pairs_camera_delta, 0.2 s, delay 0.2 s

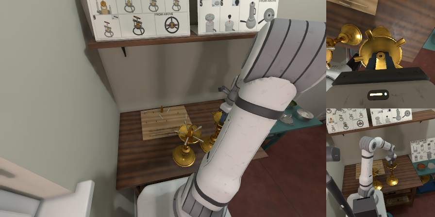R 337 57 700, 0 71 70, 86 -35 36, 25. Base. Camera 823, 0 -71 -71

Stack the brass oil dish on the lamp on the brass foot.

position x=+0 y=+13 z=+13 grip=-14 | base forward=+0 left=+0 turn_left=+0.0
